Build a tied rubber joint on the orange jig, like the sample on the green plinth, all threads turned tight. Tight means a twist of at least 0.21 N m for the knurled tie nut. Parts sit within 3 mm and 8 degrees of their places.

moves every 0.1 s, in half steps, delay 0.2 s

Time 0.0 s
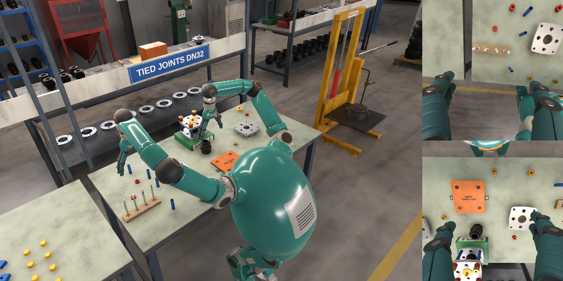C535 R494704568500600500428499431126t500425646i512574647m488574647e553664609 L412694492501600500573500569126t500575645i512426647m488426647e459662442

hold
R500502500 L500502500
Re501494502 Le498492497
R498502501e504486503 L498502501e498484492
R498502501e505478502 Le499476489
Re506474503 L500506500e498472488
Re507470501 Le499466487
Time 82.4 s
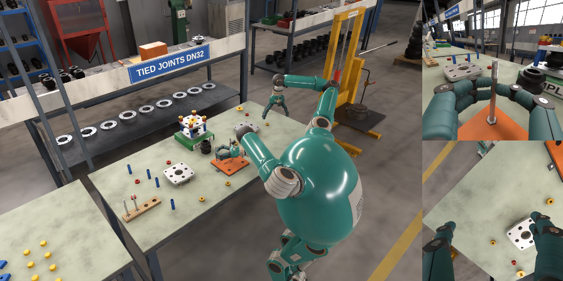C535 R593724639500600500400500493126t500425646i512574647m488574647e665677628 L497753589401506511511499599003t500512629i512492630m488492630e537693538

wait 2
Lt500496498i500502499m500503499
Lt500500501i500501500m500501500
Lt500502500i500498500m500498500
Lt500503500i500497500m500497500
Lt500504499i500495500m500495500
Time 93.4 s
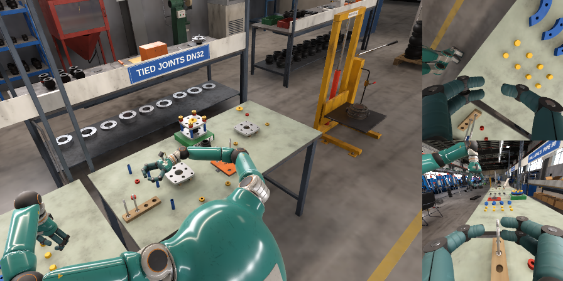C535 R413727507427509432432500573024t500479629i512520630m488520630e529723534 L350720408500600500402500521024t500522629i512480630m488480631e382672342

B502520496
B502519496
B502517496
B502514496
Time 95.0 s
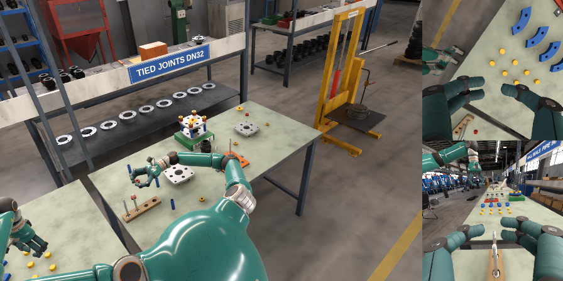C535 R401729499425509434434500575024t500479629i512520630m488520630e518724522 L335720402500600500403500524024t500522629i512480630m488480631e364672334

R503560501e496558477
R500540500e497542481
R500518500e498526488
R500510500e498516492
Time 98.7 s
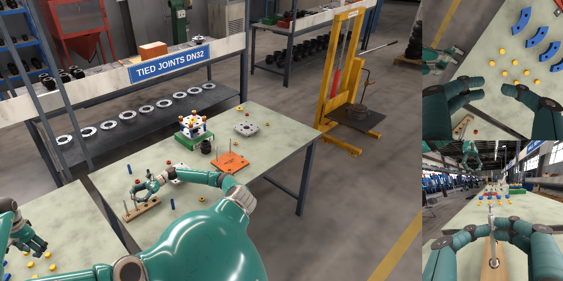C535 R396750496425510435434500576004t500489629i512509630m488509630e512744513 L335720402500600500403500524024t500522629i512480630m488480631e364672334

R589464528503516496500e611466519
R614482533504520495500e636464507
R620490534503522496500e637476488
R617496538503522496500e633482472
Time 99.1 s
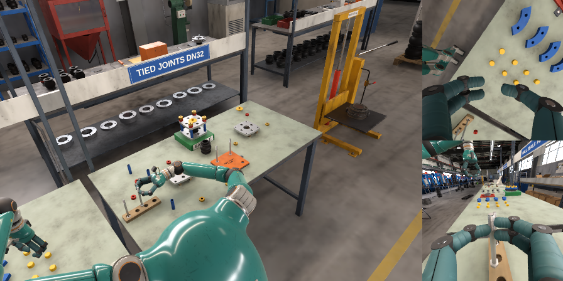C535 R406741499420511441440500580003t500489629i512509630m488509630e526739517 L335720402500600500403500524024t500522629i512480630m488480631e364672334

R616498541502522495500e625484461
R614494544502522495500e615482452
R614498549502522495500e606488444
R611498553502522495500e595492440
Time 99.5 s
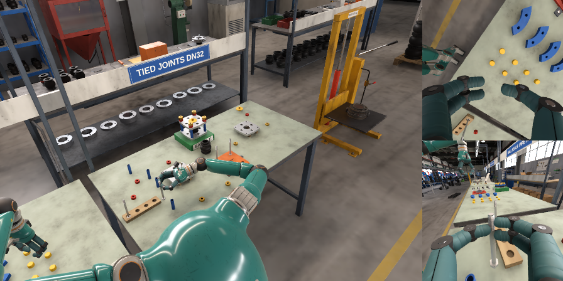C535 R432739508412516456455500589003t500489629i512509630m488509630e555733512 L335720402500600500403500524024t500522629i512480630m488480631e364672334

R611498555502522495500t500506498i500494497e586494436
R610498558502524495500e576492435
R610498562502524495500e566484438
R606502567502524495500e551494444
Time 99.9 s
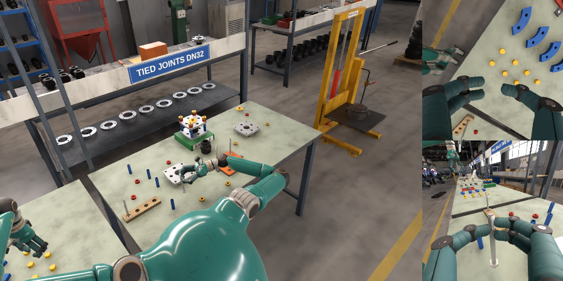C535 R456739519406520471471500596003t500489629i512509630m488509630e577730500 L335720402501600500403501524024t500522629i512480630m488480631e364672334

R602504572502524495500e536512450
R600508577499524494500
R599508580499524494500
R596508579500524496500
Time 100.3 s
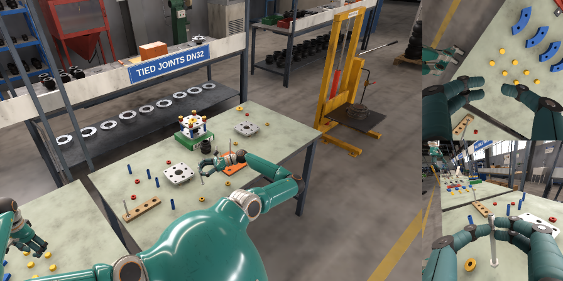C535 R479739533404525489488499599003t500489630i512509631m488509630e588729487 L335720402500600500403500524024t500522629i512480630m488480631e364671334

R595510580500524496500e514492483
R591508582501524493500
R588508584500524491500
R584510586499524494500
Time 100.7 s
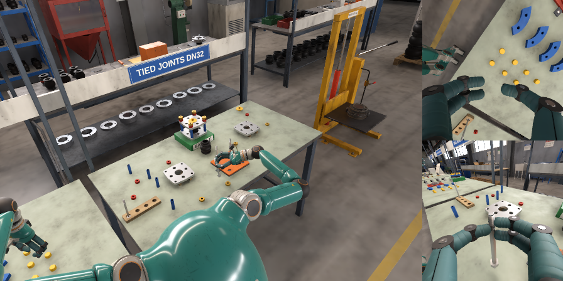C535 R500741550404529506506500600003t500489630i512509631m488509630e592729482 L335720402500600500403500524024t500522629i512480630m488480631e364672334

R580510591499522494500e488488523
R573512586499520494500e484484529
R563514577500520496500e482488530
R544512555498516497500
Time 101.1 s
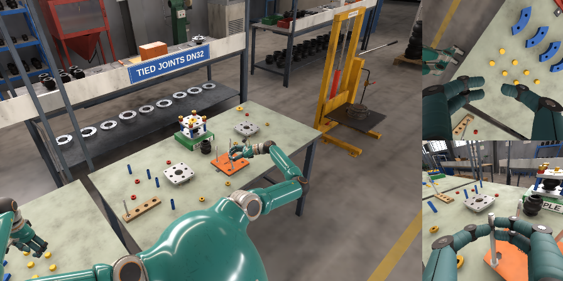C535 R519743570408534521523500597003t500489630i512509631m488509630e591727485 L335720402500600500403500524024t500522629i512480630m488480631e364672334

R526506534498510497500
R514506517
R508502510
R503500505
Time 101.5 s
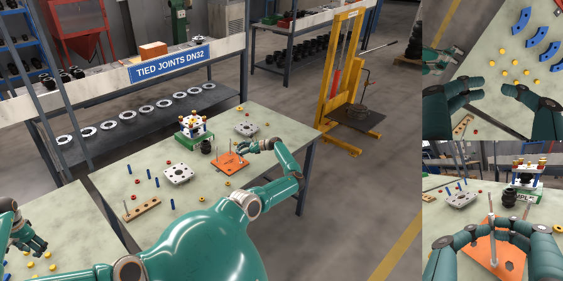C535 R529745582412536531533501594003t500489630i512509631m488509631e588725490 L335720402500600500403500524024t500522629i512480630m488480631e364671334

hold
hold
R500500500500502500500
hold
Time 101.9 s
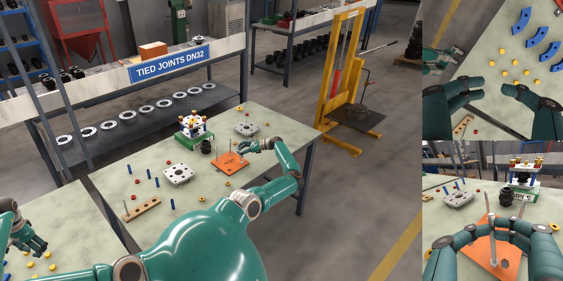C535 R530745584412537531534500594003t500489630i512509631m488509631e587725491 L335720402500600500403500524024t500522629i512480630m488480631e364671334

hold
hold
R504504516502504495500t500505497i500494496m500494496
R509508529502508492500
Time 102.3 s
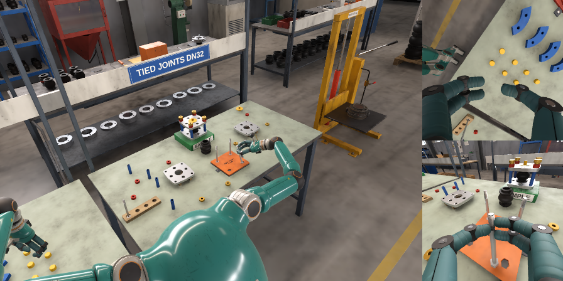C535 R530745584413537532534500594003t500489630i512509631m488509631e587725490 L335720402500600500403500524024t500522629i512480630m488480631e364671334

R507512528501508493500
R502514520500506496500
R497514511501504497500
R496510505
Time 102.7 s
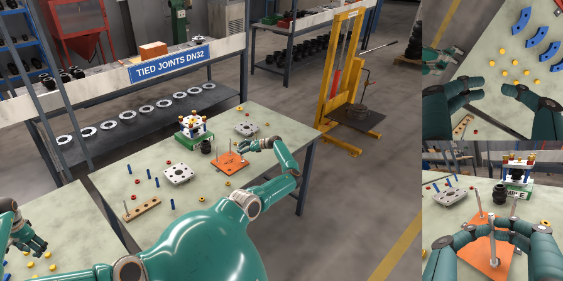C535 R531748589416540536539498592003t500489630i512509630m488509630e586724493 L335720402500600500403500524024t500522629i512480630m488480631e364671334

R498506501502500503500
R503504498503500510500
R510502494506500515500
R517500493507500517500
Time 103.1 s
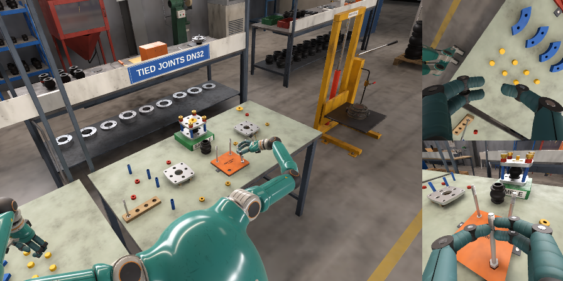C535 R531749590416539538540497592003t500489630i512509630m488509630e585725493 L335720402500600500403500524024t500522629i512480630m488480631e364671334

R521502493507500521500
R521504493507500526500
R517504493507500521500
R511502496505500513500
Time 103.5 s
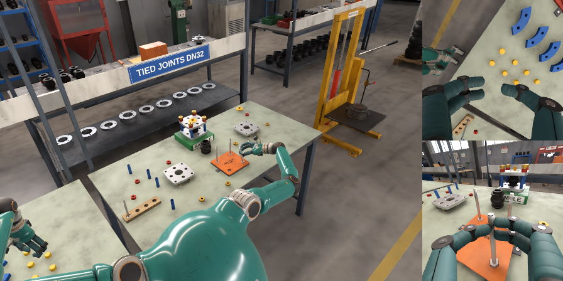C535 R535750588411524539540499592003t500489630i512509630m488509630e584732491 L335720402500600500403500524024t500522629i512480630m488480631e364671334

R505502497502500508500
R502502499e493516499
hold
R500502500500500500500
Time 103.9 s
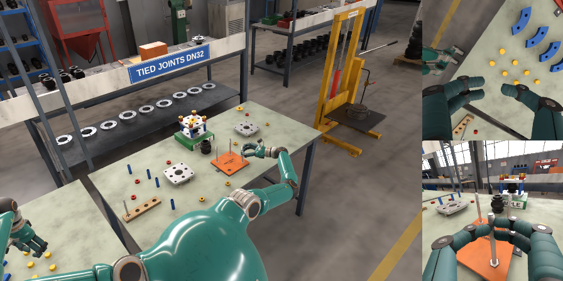C535 R537750588409514540540499592003t500489630i512509630m488509630e582738490 L335720402500600500403500524024t500522629i512480630m488480631e364671334

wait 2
Rt500504498i500496498m500496498
Rt500501499i500499499m500499499
Rt500499500i500501500m500501500
Rt500498500i500502500m500502500
Rt500497500i500503500m500504500
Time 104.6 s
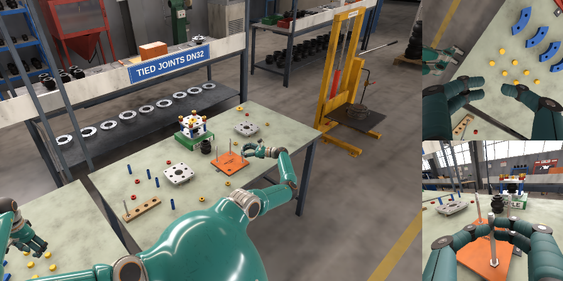C535 R537750588409514540540499592004t500488630i512510630m488509630e582739490 L335720402500600500403500524024t500522629i512480630m488480631e364672334

Rt500496500i500504500m500505500
Rt500492500i500509500m500509500
hold
hold
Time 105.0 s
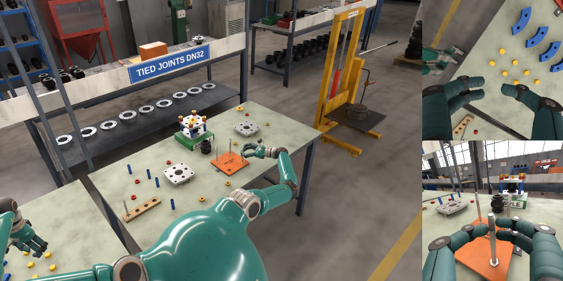C535 R537750588409514540540499592011t500484630i512513630m488513630e582739490 L335720402500600500403500524024t500522629i512480630m488480631e364672334

hold
hold
hold
hold
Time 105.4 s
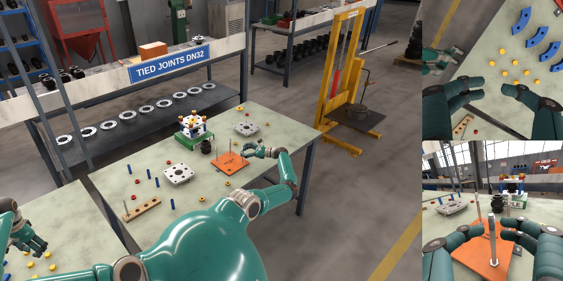C535 R537750588409514540540499592024t500479630i512520630m488519630e582739490 L335720402500600500403500524024t500522629i512480630m488480631e364672334

hold
hold
hold
hold
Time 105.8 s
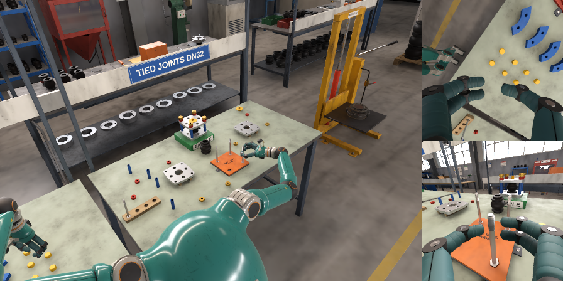C535 R537750588409514540540499592024t500478630i512520630m488519630e582739490 L335720402500600500403500524024t500522629i512480630m488480631e364672334

hold
hold
hold
R500470500
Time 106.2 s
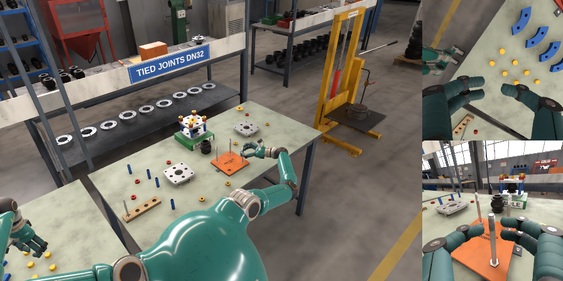C535 R537750588409514540540499592024t500478630i512520630m488519630e582739490 L335720402500600500403500524024t500522629i512480630m488480631e364672334

R499440498
R485420490500496500500
R468422479500492500500
R436450458501486502500
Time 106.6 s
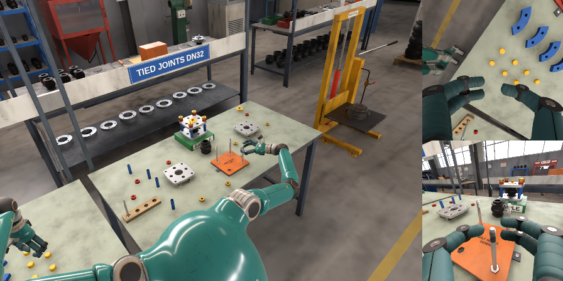C535 R536742587409514540540499592024t500478630i512520630m488519630e583737489 L335720402500600500403500524024t500522629i512480630m488480631e364672334

R408486441501480502500e509506483
R397502434501476502500
R393506431501476502500
R393508431498476501500
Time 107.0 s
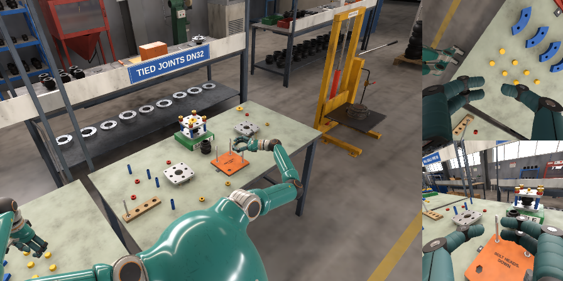C535 R521733577405514529529499596024t500478630i512520630m488519630e586734487 L335720402500600500403500524024t500522629i512480630m488480631e364671334

R393504431498474501500e489512509
R394504433501474502500e484510513
R396506432501476502500e478512519
R394504433501476502500e473512522
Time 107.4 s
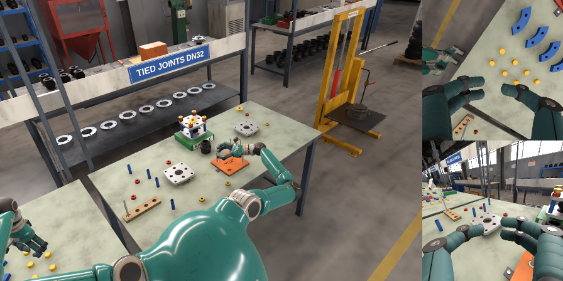C535 R497734562401513511511500599024t500478630i512520630m488519630e585738487 L335720402500600500403500524024t500522629i512480630m488480631e364671334

R393508431498476501500e467512527
R393506431498476501500e461512533
R396508432500476500500e455514534
R396510432501476502500e447516536
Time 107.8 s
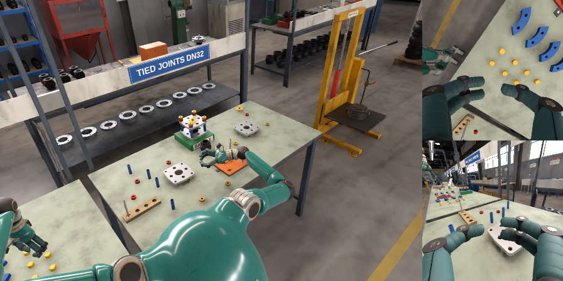C535 R474735546401512493493500600024t500478630i512520630m488519630e579740492 L335720402500600500403500524024t500522629i512480630m488480631e364671334

R394512433501476502500
R394516433498476501500
R394514433498476501500
R394514433500476500500
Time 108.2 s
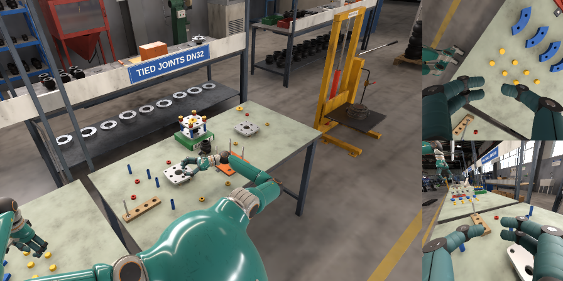C535 R451738531404511475475500597024t500478630i512520630m488519630e568744499 L335720402500600500403500524024t500522629i512480630m488480631e364671334

R394516433500476500500e410518532
R394516433500476500500e404516526
R394516433500476500500e396518519
R394514433500478500500e390516513
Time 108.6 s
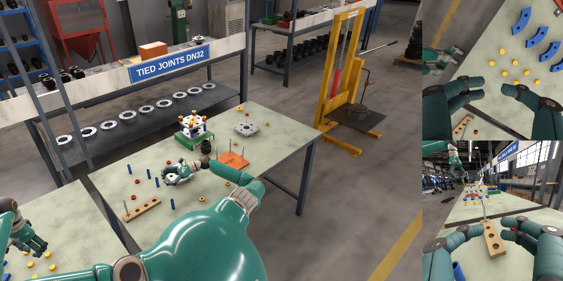C535 R428741516410511458458500591024t500478630i512520630m488519630e549749506 L335720402500600500403500524024t500522629i512480630m488480631e364671334

R396518432498478501500e388512505
R402514438499478503500
R412512444500480500500
R433510457500486500500
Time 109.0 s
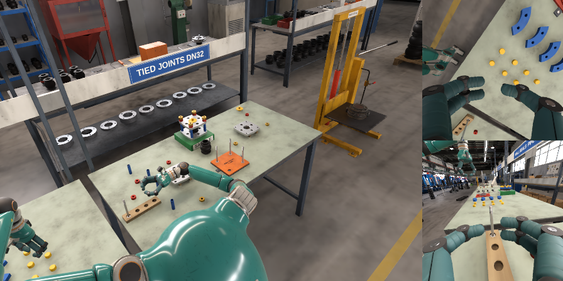C535 R406745501419509443443500582024t500478630i512520630m488519630e525753509 L335720402500600500403500524024t500522629i512480630m488480631e364672334

R458506473500492500500
R480504488
R494500497
R497502499500500500500
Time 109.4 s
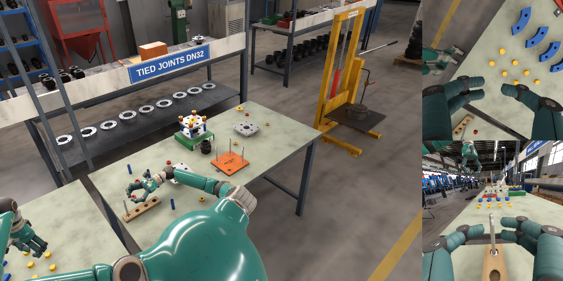C535 R393747493425509435435500576024t500478630i512520630m488519630e508753507 L335720402500600500403500524024t500522629i512480630m488480631e364671334

hold
R500500500
hold
hold
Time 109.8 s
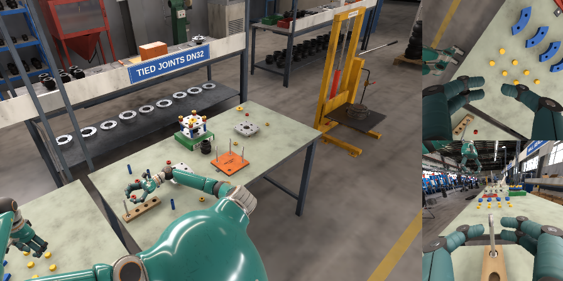C535 R392747492425509435435500576024t500478630i512520630m488519630e506753507 L335720402500600500403500524024t500522629i512480630m488480631e364671334

hold
R492510490
R483518482500498500500
R479516479
R480508481
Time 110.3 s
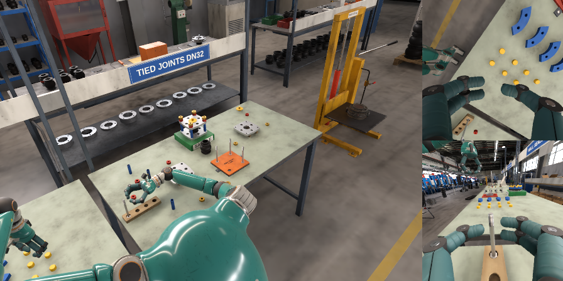C535 R391748491425509435435500576024t500478630i512520630m488519630e506753507 L335720402500600500403500524024t500522629i512480630m488480631e364671334

R484506484
R487502489
R492500493
hold
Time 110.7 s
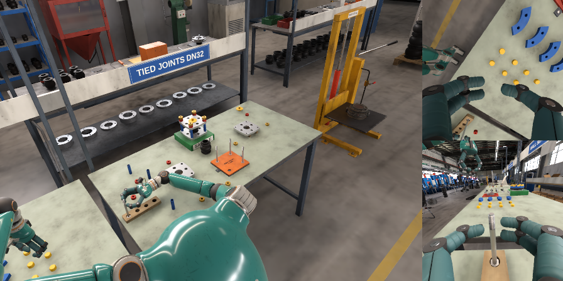C535 R387750487425509434434500575024t500478630i512520630m488519630e503754504 L335720402500600500403500524024t500522629i512480630m488480631e364671334

hold
Rt500506500i500496500m500496500
Rt500507500i500495500m500495500
hold
Rt500504499i500495500m500495500
